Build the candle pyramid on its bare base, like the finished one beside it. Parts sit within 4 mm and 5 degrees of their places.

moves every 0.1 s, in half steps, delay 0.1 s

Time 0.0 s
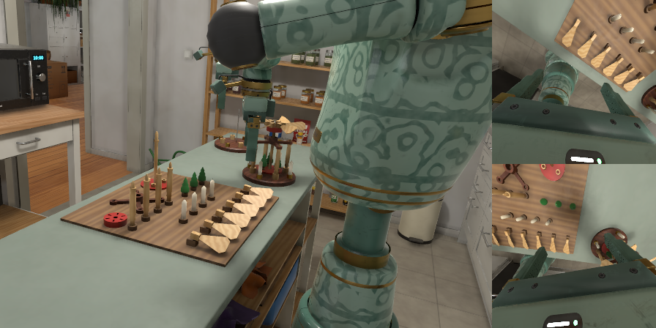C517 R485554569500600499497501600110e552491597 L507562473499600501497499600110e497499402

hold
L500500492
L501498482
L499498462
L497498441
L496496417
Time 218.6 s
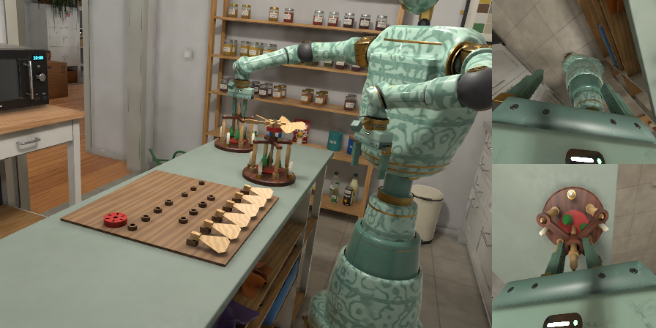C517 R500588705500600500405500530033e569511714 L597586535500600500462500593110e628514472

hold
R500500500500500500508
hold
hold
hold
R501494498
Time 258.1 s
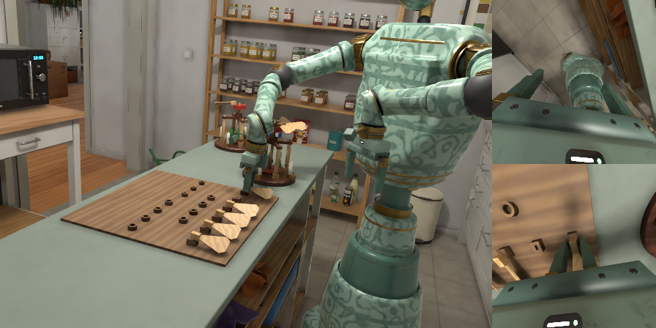C517 R513617555492600502534500594023e533533618 L585586506500600500462500592110e617514443

hold
hold
R500498500
R500488500500500500497
R499474502500500500507
R496460505500498500500
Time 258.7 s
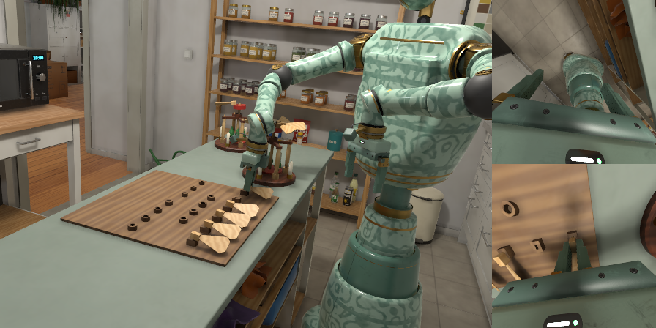C517 R513616554492600502534501594011e533532619 L585586506500600500462500592110e617514443

R493448510500496500500
R484428518501492498500
R477412529501488498500
R471400535501484498500
R468398538501482498500
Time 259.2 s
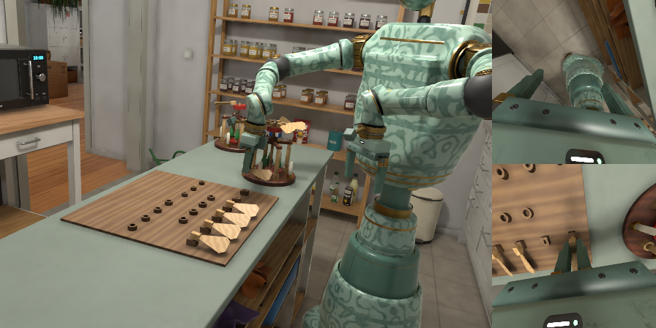C517 R510600558492600501528501596011e530524625 L585586506500600500462500592110e617514443

R465398542501482498500
R466400544501482498500
R466402550501480498500
R470408560501478498500
R472416573501476498500
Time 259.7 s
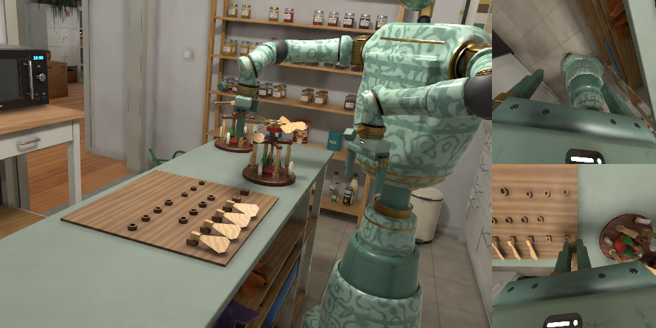C517 R501575569493600500512501599011e529510638 L585586506500600500462500592110e617514443

R477428585501474498500
R482440595501474498500
R488452603503472497500
R492466610503472497500
R495476613502472499500
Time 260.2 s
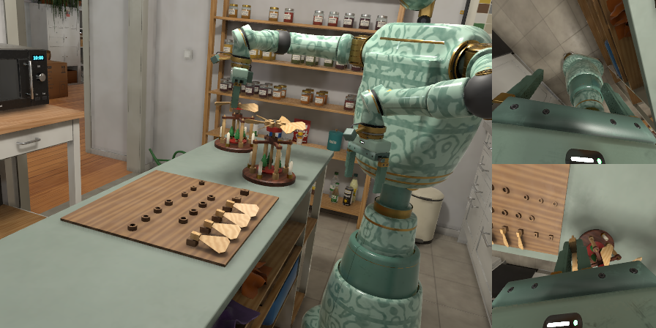C517 R495557591494600498489501599011e534503656 L585586506500600500462500592110e617514443

R497488614501474498500
R501496615501474498500
R505500616501474498500
R507502617502472499500
R505504614503474497500
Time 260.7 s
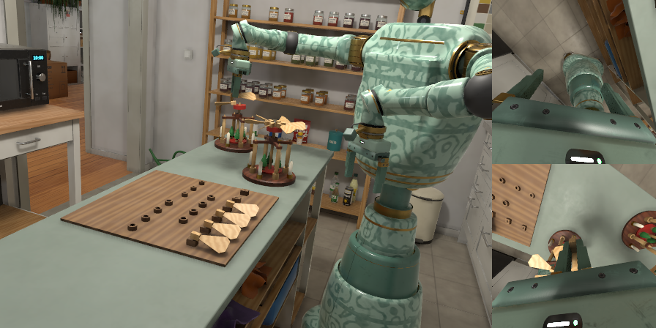C517 R495554621496600497465501594011e547503676 L585586506500600500462500592110e617514443

R505506614503474497500
R507508615502474499500
R509508616502472501500
R512510614502472499500
R510510614502474499500
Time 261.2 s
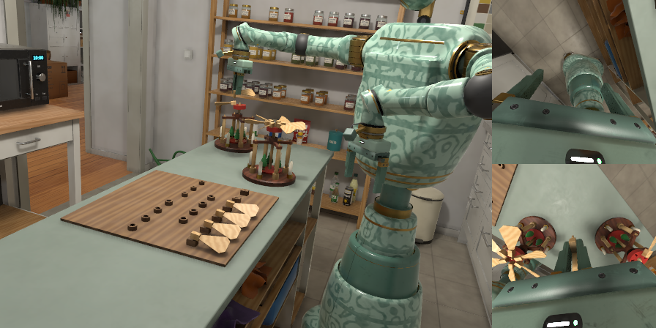C517 R496556651498600498443500582011e561504688 L585586506500600500462500592110e617514443

R510512614502474499500
R512514614501472498500
R514518613502472499500
R516520613502472501500
R517522611502472501500
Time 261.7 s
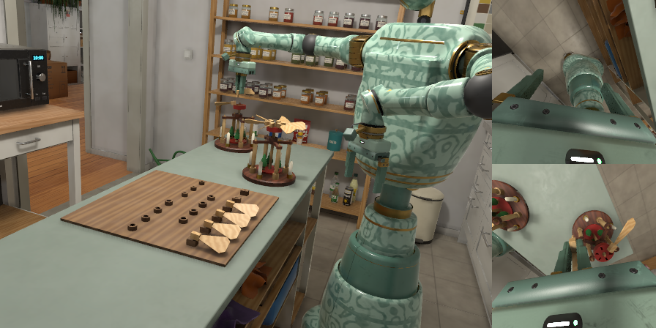C517 R499559681500600498425501566011e571503694 L585586506500600500462500592110e617514443

R515524609502474499500
R512528598502476499500
R510532584502480501500
R508530557502486501500
R503524530502492501500
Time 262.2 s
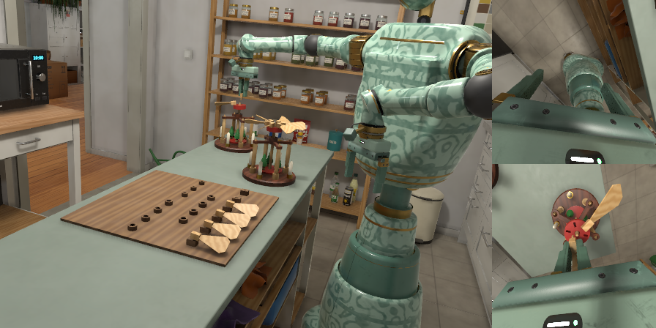C517 R503566707501600499412501548011e574503696 L585586506500600500462500592110e617514443

R501514511502496501500
hold
hold
hold
hold
hold
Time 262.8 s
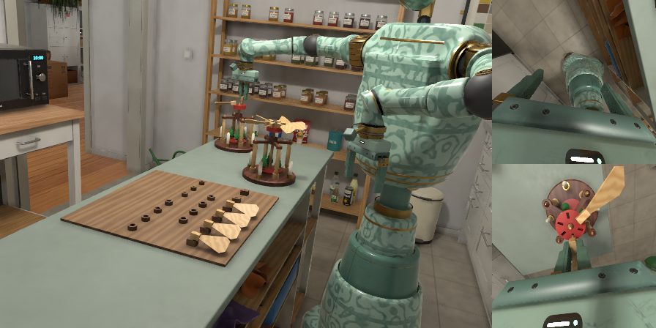C517 R503570711500600500411500545011e573504695 L585586506500600500462500592110e617514443

R499498498
R499500498
hold
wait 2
R501498498501500498500
R500498500500500492500
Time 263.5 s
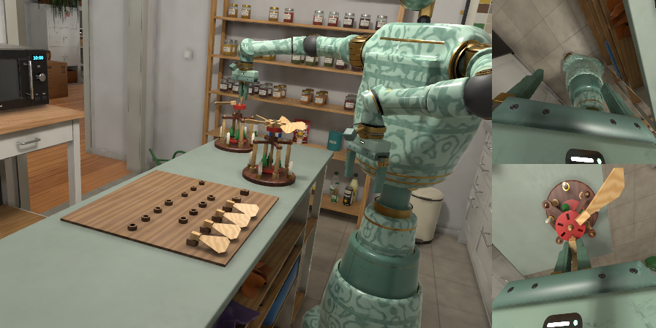C517 R503570711500600500411500545011e573504695 L585586506500600500462500592110e617514443

R498500499501500490500
R498504499500502492500
R500506500
R502506501
R502504501
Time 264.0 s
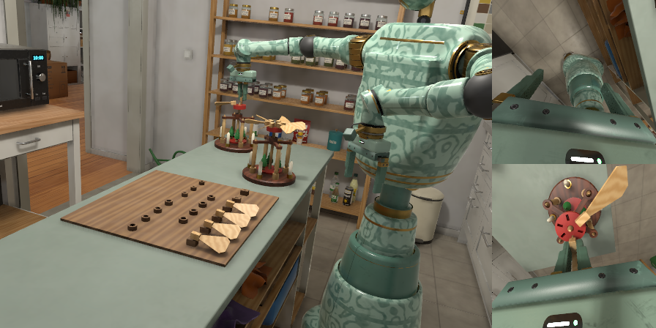C517 R502571711506600500411506546011e569505693 L585586506500600500462500592110e617514443

R500504500
R500506500
R500508500
R500500500
R500496500
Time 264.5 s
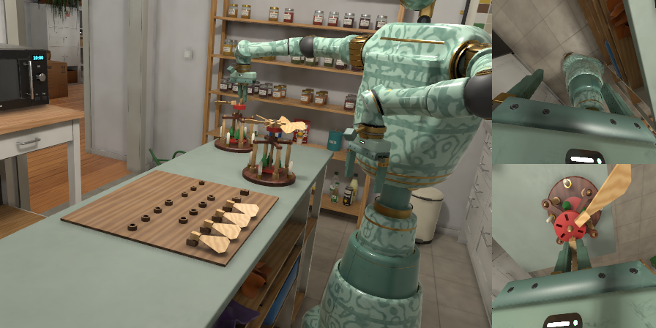C517 R503572711506600500411506546011e569505693 L585586506500600500462500592110e617514443

hold
hold
hold
hold
hold
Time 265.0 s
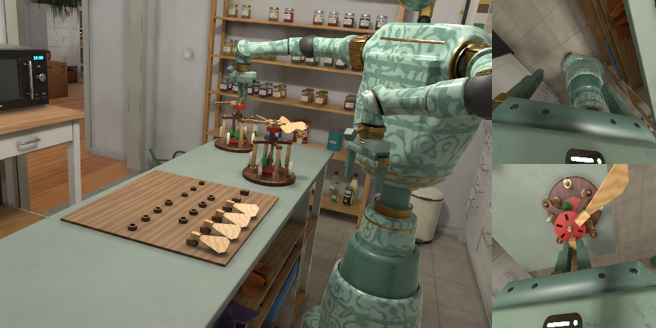C517 R502572711506600500411506546011e569505693 L585586506500600500462500592110e617514443

hold
hold
R502502501
R502504501
R502506501
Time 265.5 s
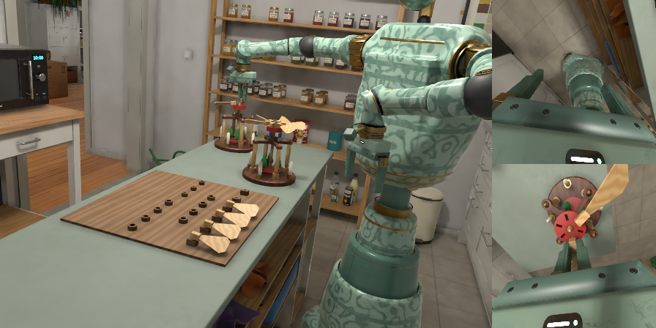C517 R503572711506600500411506546011e569505693 L585586506500600500462500592110e617514443

R502506501
R502504501
R502504501
hold
hold
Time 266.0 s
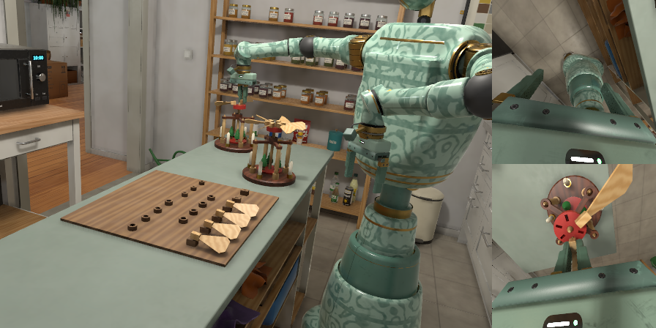C517 R503574711506600500411506546011e569505693 L585586506500600500462500592110e617514443

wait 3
R501500502
hold
R502500501501500498500
hold
hold
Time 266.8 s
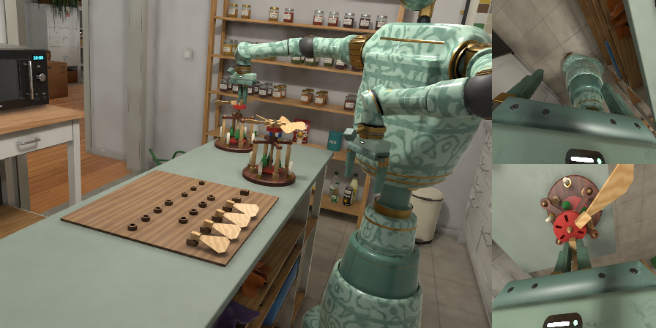C517 R503574712507600500411506546011e568505693 L585586506500600500462500592110e617514443

R500500500500500500510
R500500500500500500503
R500498500
R500492500
R502482501
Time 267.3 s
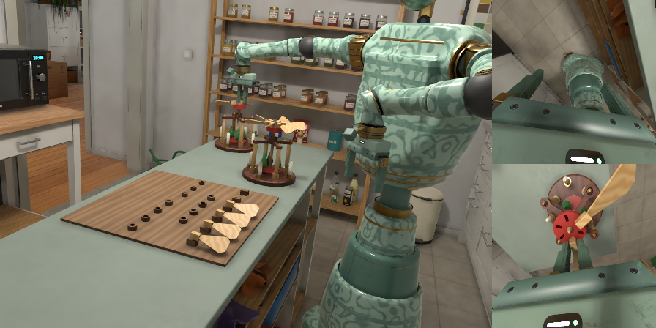C517 R503574712507600500411506546014e568505693 L585586506500600500462500592110e617514443

R502468501
R502456501
R500460500
R500470500
R500484500
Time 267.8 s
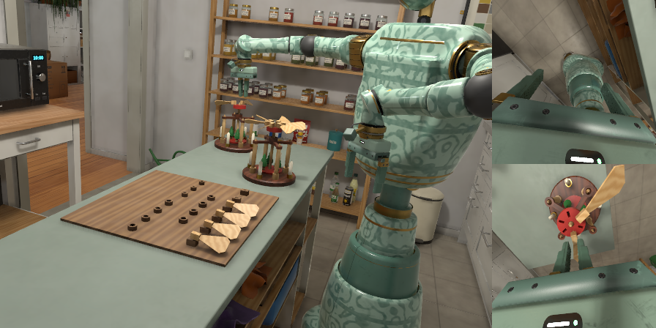C517 R503566712507600500411506546014e569504694 L585586506500600500462500592110e617514443

hold
hold
hold
B503503500
B508508500
B515515500
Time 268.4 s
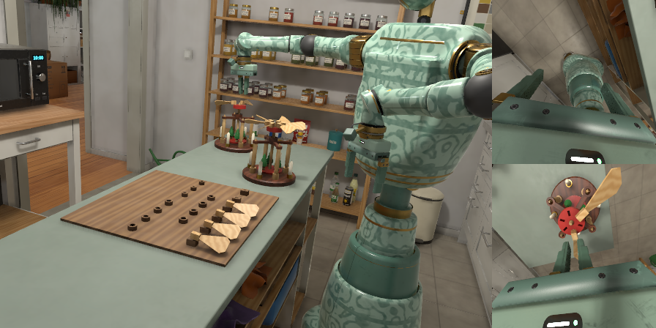C517 R503564712507600500411506546014e569504693 L585586506500600500462500592110e617514443

B521520500
B525525500
B528527499
B529528499
B527526500
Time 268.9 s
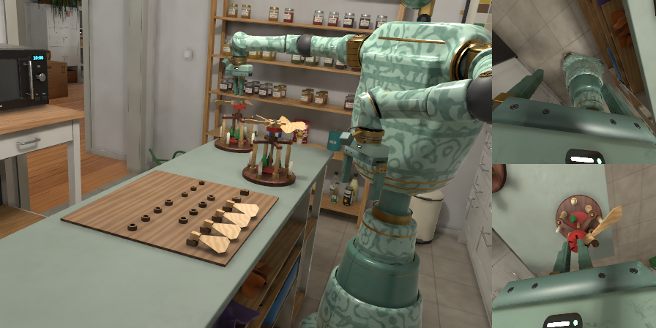C517 R497564697507600500411506546014e563504679 L579586492500600500462500592110e611514429

B523524500
B519519500
B513513500
hold
hold
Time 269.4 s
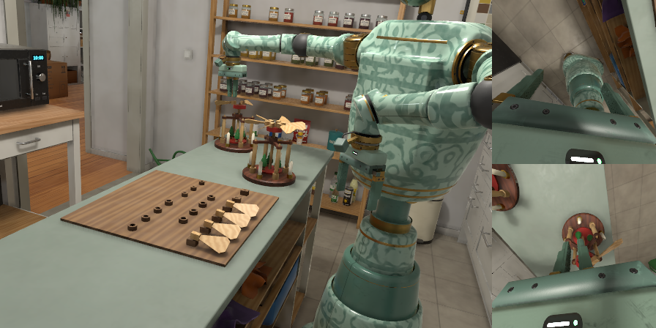C517 R491564682507600500411506546014e557504665 L573587477500600500462500592110e605514414

hold
hold
hold
hold
hold
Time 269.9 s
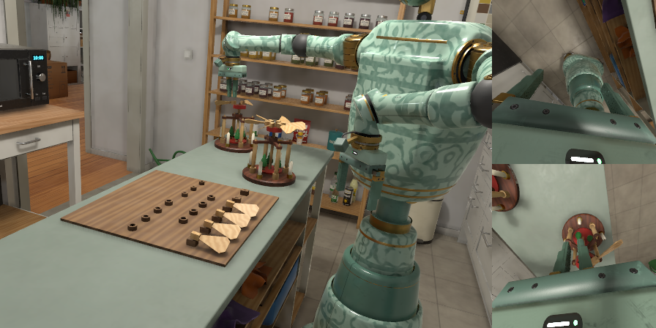C517 R491564683507600500411506546014e557504665 L573586477500600500462500592110e605514414

hold
R501496490500496500500
R500492473500492500500
R499496448500486500500
R498506424500478500500
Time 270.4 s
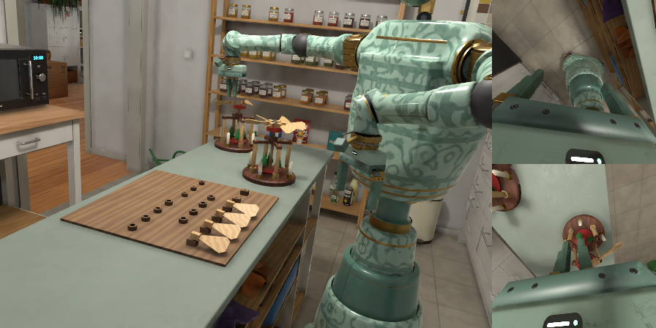C517 R491563680507600500410506543014e558504665 L573586477500600500462500592110e605514414

R496516403498472501500
R495522390498468501500
R495526384498466499500
R495526384498466499500
R495528384498466499500
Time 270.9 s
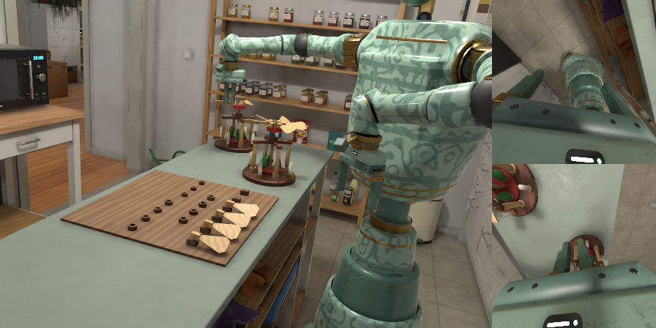C517 R490567656506600502402506520014e558504665 L573586477500600500462500592110e605514414

R497528386498466501500
R497528386498466501500
R497528386499466502500
R497528386499466502500
R498528387499468502504e449514460
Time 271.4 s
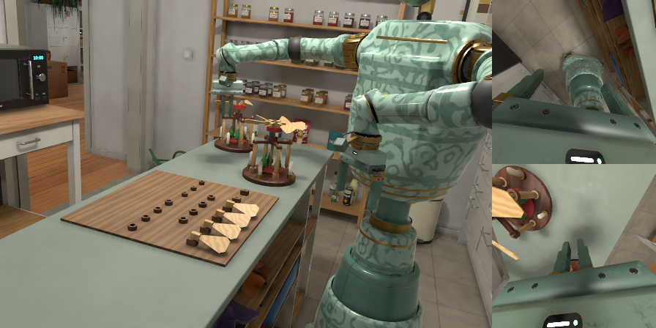C517 R489575626505600503401505489014e549508659 L573586477500600500462500592110e605514414

R500528387499468504500e454518459
R502526388500466506504e453520455
R511530388503466505500
R514528389502466507500
R516530390503466505500
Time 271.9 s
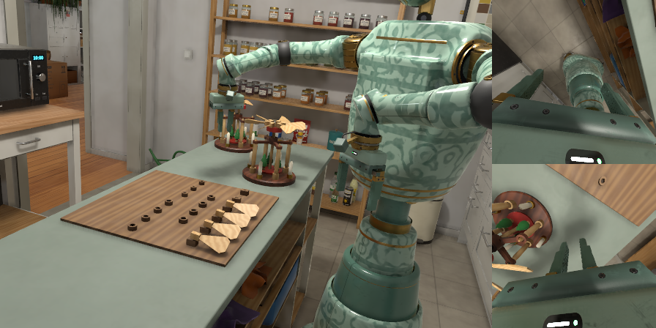C517 R489583597500600505408502460022e536513648 L573587477500600500462500592110e605514414

R518532391501466504500
R518534391501466502500
R516534390499466502500
R517536388499466502500
R516536390499466502500
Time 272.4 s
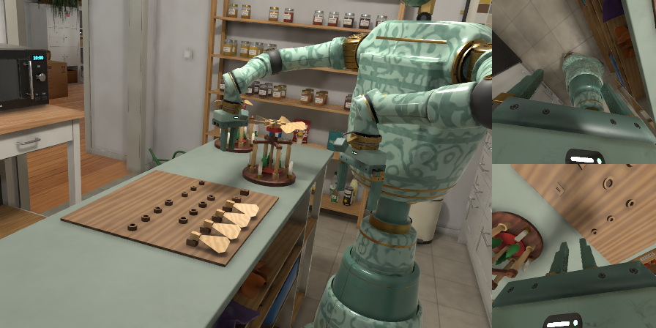C517 R493591568496600505425500434022e525521630 L573586477500600500462500592110e605514414

R516536390501466502500
R516536390499466502500
R516538390499468502500
R515540394499468502500
R515540402499470502500
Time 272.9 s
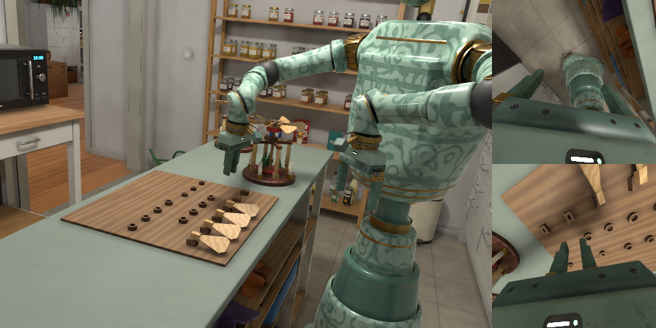C517 R498601539493600504448500415022e520530605 L573586477500600500462500592110e605514414

R513540416500474500500
R508532444499482502500
R503524470499490502500
R501512490
hold
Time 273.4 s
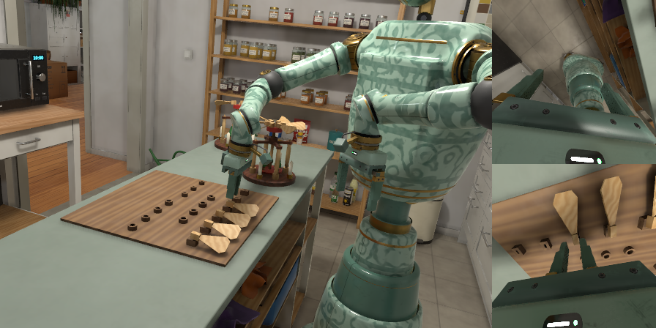C517 R501610520492600503466501406022e523537587 L573586477500600500462500592110e605514414

hold
R499500502
hold
hold
R499500502
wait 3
R502510499499498498500
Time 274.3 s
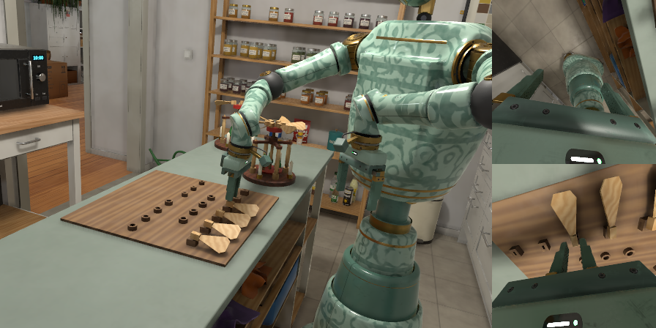C517 R500611520492600503466500406022e523537587 L573586477500600500462500592110e605514414

R503520497
R502526499
R500524500
R500516500
R500508500
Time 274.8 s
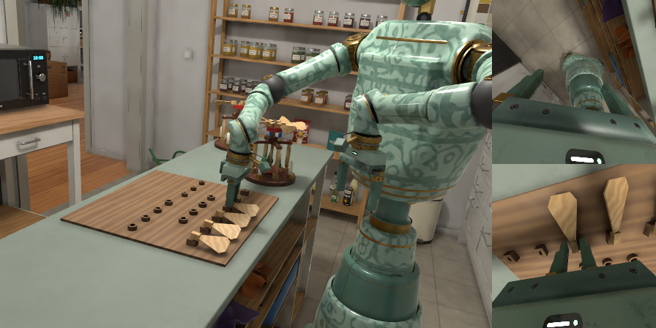C517 R501616520493600503467500406022e524540585 L573586477500600500462500592110e605514414

hold
hold
R502498501500500500487
hold
hold
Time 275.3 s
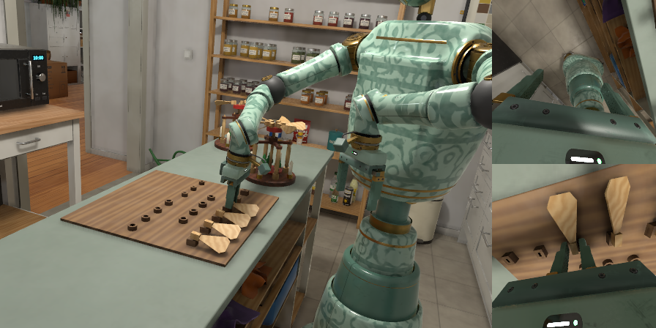C517 R501617520493600502467500406011e525540585 L573586477500600500462500592110e605514414

hold
R500498500
R500488500500500500497
R500476500500500500507
R500468508e488478513
R496466520
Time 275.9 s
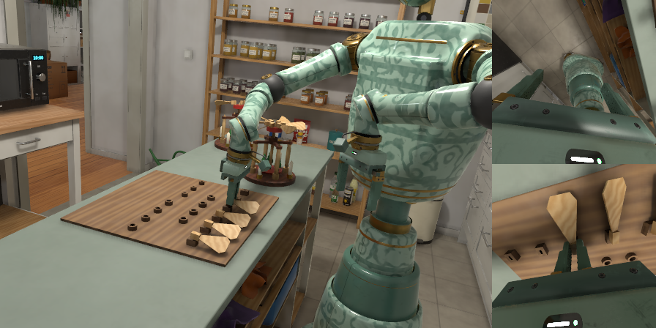C517 R501614520493600502467500406011e524539586 L573586477500600500462500592110e605514414

R486468546501504498500
R479468571499506498500
R472468592499508498500
R471470604501508498500
R470472608501508498500
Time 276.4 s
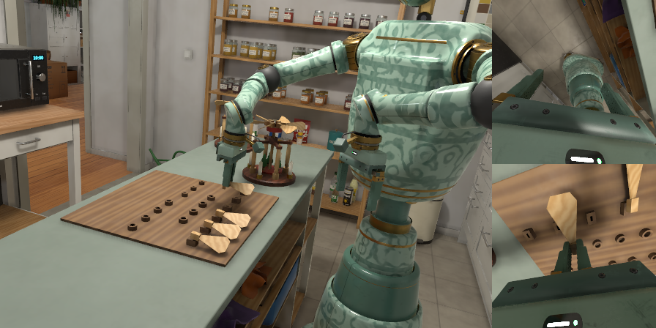C517 R496606536494600502463499407011e521533600 L573586477500600500462500592110e605514414

R470474606500508500500
R470476608500510500500
R472476608501512498500
R474476607501512498500
R476476608501512498500
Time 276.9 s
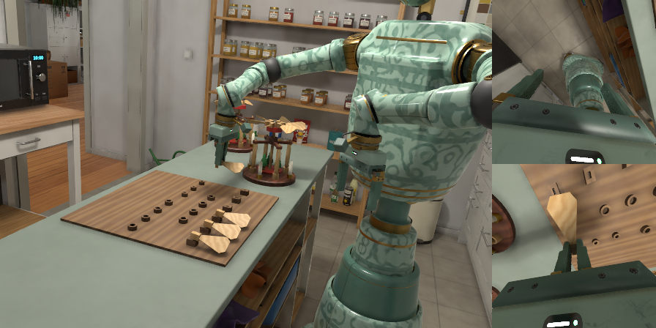C517 R488599564495600502454499411011e524527623 L573586477500600500462500592110e605514414

R480476609499514498500
R482476609499518498500
R486476611501518498500
R488476611501520498500
R491474612499522498500
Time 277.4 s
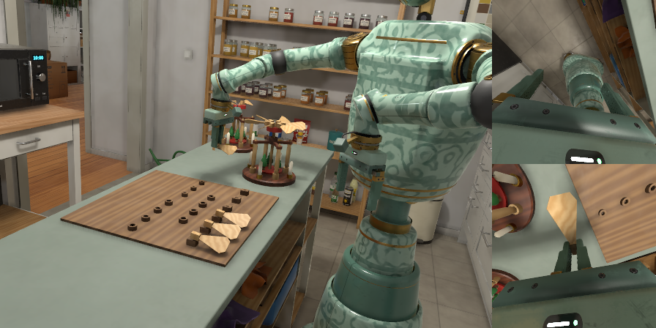C517 R483593592497600502443500418011e532521641 L573586477500600500462500592110e605514414

R496474611499522498500
R500474611499522498500
R505474610499520498500
R509472609500518500500
R513472608500516500500
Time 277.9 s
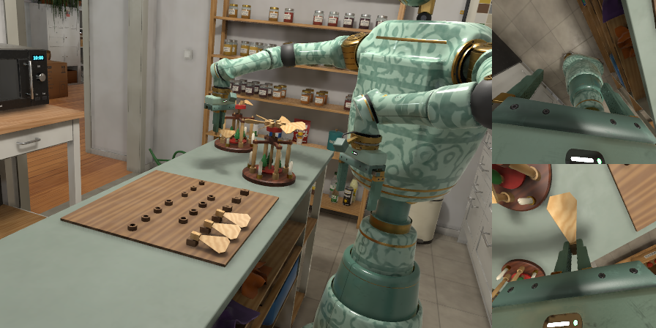C517 R482586621499600501428500431011e543514654 L573586477500600500462500592110e605514414

R518472608500514500500
R522472607499512498500
R527470606499510498500
R529470607500508500500
R530470607500506500500
